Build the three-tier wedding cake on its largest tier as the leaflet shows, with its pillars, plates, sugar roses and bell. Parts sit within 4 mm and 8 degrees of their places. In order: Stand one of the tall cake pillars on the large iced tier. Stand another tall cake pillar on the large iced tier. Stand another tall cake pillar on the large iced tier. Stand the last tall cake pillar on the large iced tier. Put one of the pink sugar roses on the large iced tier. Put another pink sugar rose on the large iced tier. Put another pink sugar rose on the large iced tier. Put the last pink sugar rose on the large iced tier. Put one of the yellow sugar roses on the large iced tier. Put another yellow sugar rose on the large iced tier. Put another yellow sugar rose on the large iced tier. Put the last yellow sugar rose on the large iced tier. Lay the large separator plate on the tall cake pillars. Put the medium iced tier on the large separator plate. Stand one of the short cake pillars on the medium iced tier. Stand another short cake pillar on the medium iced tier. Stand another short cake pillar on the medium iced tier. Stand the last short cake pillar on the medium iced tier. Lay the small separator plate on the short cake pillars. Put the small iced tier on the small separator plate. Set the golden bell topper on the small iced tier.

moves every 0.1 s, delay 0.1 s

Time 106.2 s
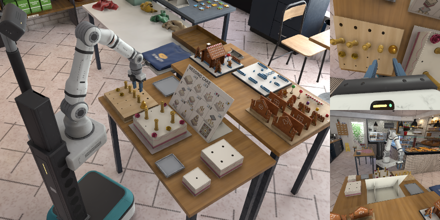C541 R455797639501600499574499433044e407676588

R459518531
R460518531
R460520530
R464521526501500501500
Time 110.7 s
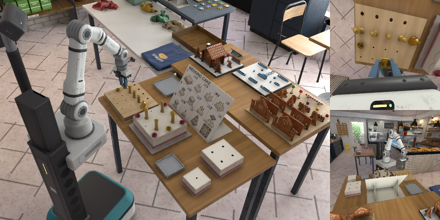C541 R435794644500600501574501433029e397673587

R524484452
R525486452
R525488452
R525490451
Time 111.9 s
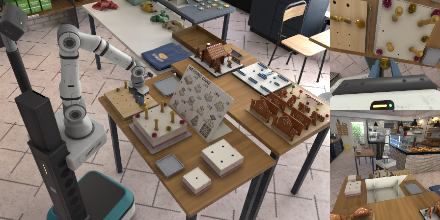C541 R465782584500600501574501433029e392669564

R515529470
R509531483
R504528494
R501518499
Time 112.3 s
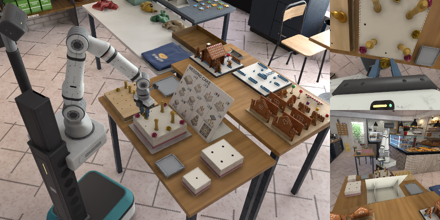C541 R471792571500600500574500433029e403671563

R500509500500500500500
hold
hold
hold
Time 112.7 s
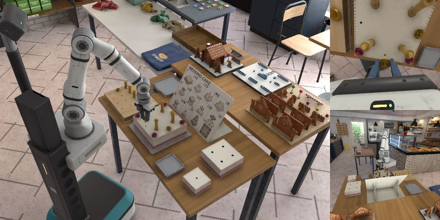C541 R471797571500600500574500433029e407672564

R500505500
R500510500
R500515499
R500517499
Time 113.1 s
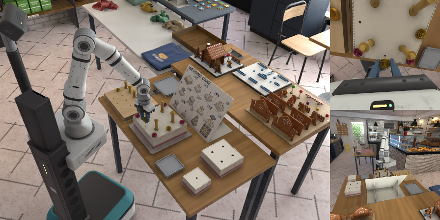C541 R471800571500600500574500433029e409672564

R500518500
R500518500
R500516500
R498518500
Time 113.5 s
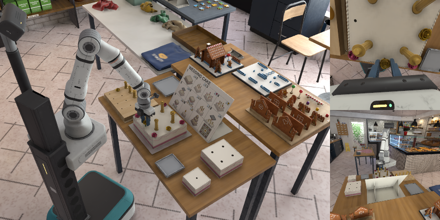C541 R472806570501600500574499433029e414674564

R498514501
hold
hold
hold
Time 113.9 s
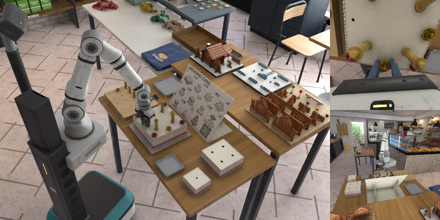C541 R472809571501600500574499433029e417675565

R498501499
R499494500
R500486500
R501481500
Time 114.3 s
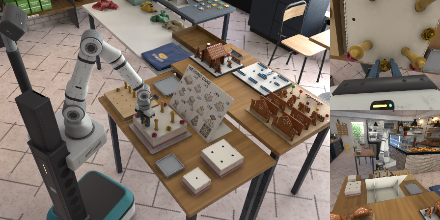C541 R472807571500600500574500433029e416675565

R500486500
hold
R500498500
R501499500
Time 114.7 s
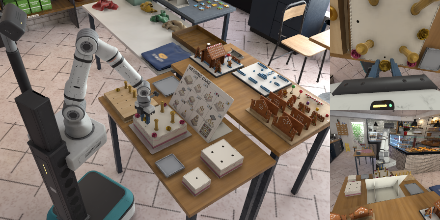C541 R472803571500600500574500433029e411673564

hold
hold
R500502500498500500500
R499505499496500500500
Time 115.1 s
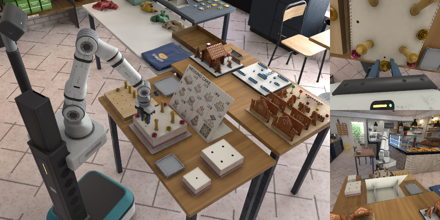C541 R472802571500600500574500433029e411673564

R499508498494500500500
R499510497493500500500
R500510498495500500500
R500511499
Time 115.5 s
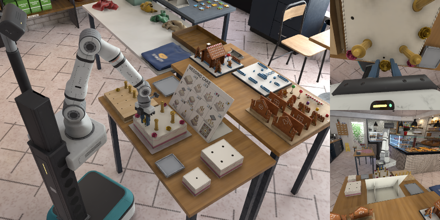C541 R472806570500600491574494433029e414674566

R500511500499500500500
R500509500
R500506500
hold
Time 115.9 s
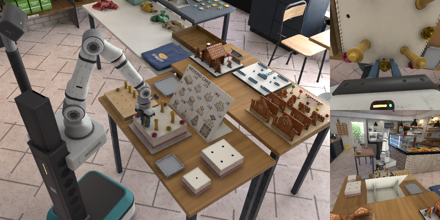C541 R472809570500599489574493433029e417675567

hold
R500500500
R500494500
R500486500
R500481500
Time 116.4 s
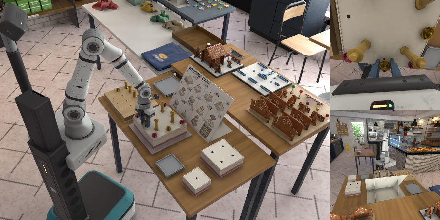C541 R472808570500599489574493433029e416675567

R500486500
R500494500
hold
R500499500
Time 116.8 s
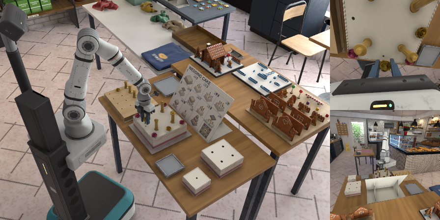C541 R472802570500599490574493433029e412673566

hold
hold
hold
R500501501502500499500
R500502501505500498500
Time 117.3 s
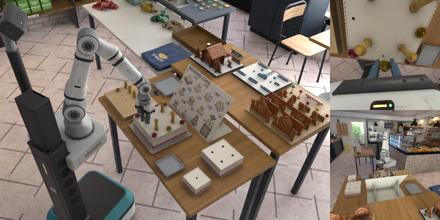C541 R472802570500599490574493433029e412673566

R500503502508500496500
R501503502510500495500
R501502502509500496500
R501501501506500497500
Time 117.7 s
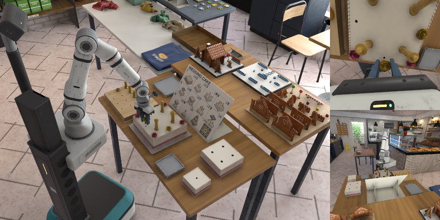C541 R472804571505600500574496433029e410673564

R501501501503500498500
hold
R500500500
hold
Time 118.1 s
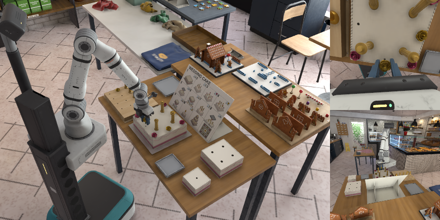C541 R472804571508600506574498433029e410673563

hold
R500504500
R500508501
R500511501
R500511500
R500510500
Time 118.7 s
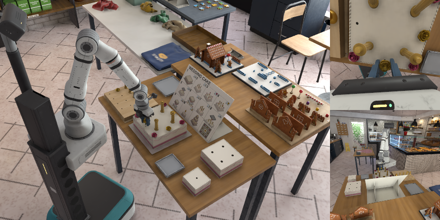C541 R472807571508600506574498433029e412673563

R500508500
R500505500
hold
hold
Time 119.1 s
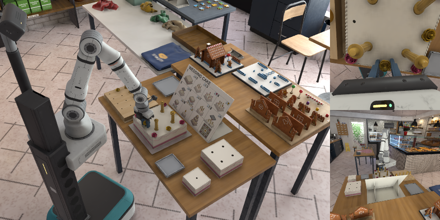C541 R472810571508600506574498433029e416675564

hold
R500500500500500500515
hold
hold
hold
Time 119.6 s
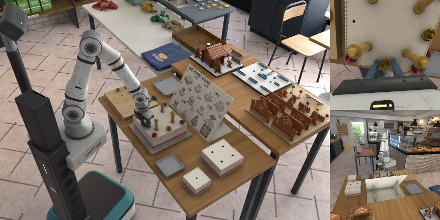C541 R472810571508600506574498433041e416675564

hold
hold
R500494500
R500486501
R499473502
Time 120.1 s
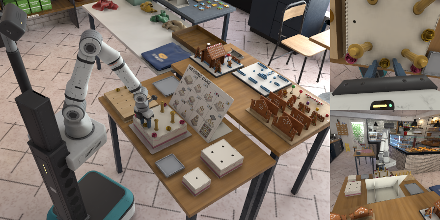C541 R472809571508600506574498433044e415674564

R497462505500500501500
R491458515
R486461526
R481470537499500501500
